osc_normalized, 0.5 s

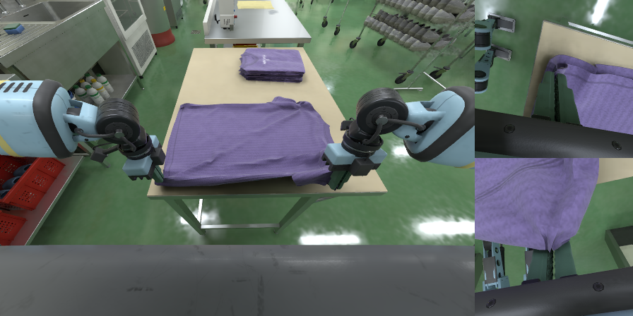R 382 -267 891, -26 -1 -97, 4 -100 0, 5. L 420 236 859, -8 0 -100, 100 6 -8, 2. Base. Head 0 55. Camera 189 0 1290, 57 0 -82, 0 -100 0

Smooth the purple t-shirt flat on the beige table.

[-0.295, 0.007, -0.208, -0.001, 0.011, -0.013, 1.00, -0.129, -0.008, -0.114, 0.011, -0.063, 0.097, 0.91, 0.000, 0.000, 0.000, 0.000, 0.000]
